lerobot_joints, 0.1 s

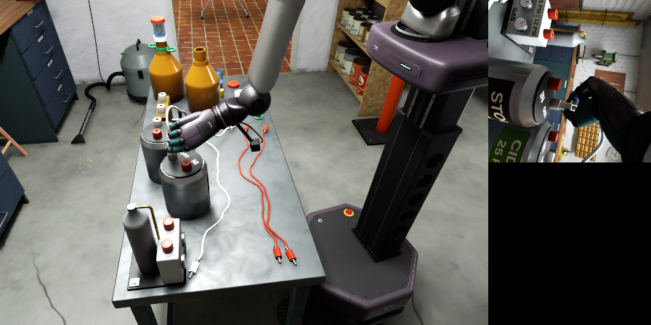R joints 4 70 9 90 8 -49 -74, 709 -19 206, 59 -58 -56, 75 66 10, 2, tips 13 36 123, 15 62 126, 7 45 63, -10 43 56, -22 42 51. Torso joints 896. Base. Camera 754 671 726, -24 -72 -65, -95 32 0
{"j1.pos": 4.4, "j2.pos": 70.3, "j3.pos": 8.6, "j4.pos": 90.5, "j5.pos": 7.5, "j6.pos": -48.6, "j7.pos": -74.5, "grip.pos": 2, "thumb_x.pos": 12.9, "thumb_y.pos": 36.1, "thumb_z.pos": 122.8, "index_x.pos": 15.2, "index_y.pos": 61.8, "index_z.pos": 125.9, "middle_x.pos": 6.9, "middle_y.pos": 45.2, "middle_z.pos": 62.7, "ring_x.pos": -10.1, "ring_y.pos": 43.4, "ring_z.pos": 55.5, "little_x.pos": -21.9, "little_y.pos": 42.0, "little_z.pos": 50.6, "t1.pos": 896.3, "forward.pos": 0.0, "left.pos": 0.0, "turn_left.pos": 0.0}

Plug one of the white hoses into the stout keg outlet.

{"j1.pos": 5.4, "j2.pos": 71.5, "j3.pos": 8.7, "j4.pos": 90.6, "j5.pos": 5.8, "j6.pos": -49.3, "j7.pos": -73.0, "grip.pos": 0, "thumb_x.pos": 20.3, "thumb_y.pos": 66.4, "thumb_z.pos": 108.0, "index_x.pos": 22.5, "index_y.pos": 26.7, "index_z.pos": 107.6, "middle_x.pos": 6.7, "middle_y.pos": 45.2, "middle_z.pos": 62.3, "ring_x.pos": -10.2, "ring_y.pos": 43.5, "ring_z.pos": 55.3, "little_x.pos": -22.2, "little_y.pos": 41.9, "little_z.pos": 50.9, "t1.pos": 895.6, "forward.pos": 0.1, "left.pos": 0.1, "turn_left.pos": 0.0}
